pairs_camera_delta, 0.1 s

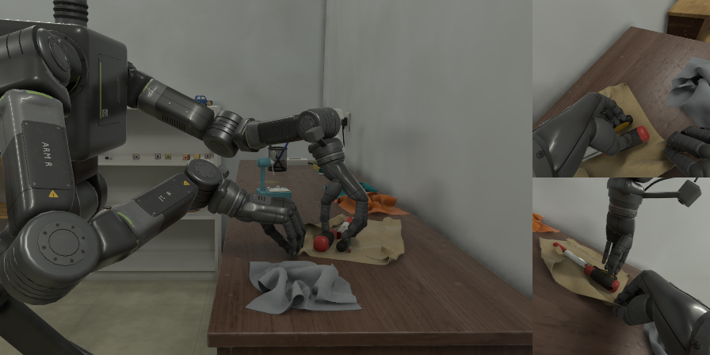R 53 132 847, 42 85 31, 90 -38 -20, 0, tips 15 37 125, 20 52 126, 4 49 126, -13 47 122, -27 49 109. L 142 106 874, -30 95 9, -91 -31 27, 25, tips 15 -27 124, 21 -67 125, 4 -66 125, -12 -68 121, -28 -71 110. Base. Camera 1108, 1 -98 -18

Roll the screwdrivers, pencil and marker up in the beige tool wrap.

R: position x=+0 y=+0 z=+0 grip=+1 thumb thumb_x=+2 thumb_y=+23 thumb_z=-10 index index_x=-1 index_y=-15 index_z=-6 middle middle_x=+1 middle_y=-7 middle_z=-4 ring ring_x=+0 ring_y=+1 ring_z=+0 little little_x=-1 little_y=+0 little_z=+0 | L: position x=+5 y=+1 z=-1 grip=+2 thumb thumb_x=+0 thumb_y=+0 thumb_z=+0 index index_x=+0 index_y=+0 index_z=-1 middle middle_x=+0 middle_y=-4 middle_z=+1 ring ring_x=+0 ring_y=+0 ring_z=+0 little little_x=+0 little_y=+0 little_z=+0 | base forward=+0 left=+0 turn_left=+0.0
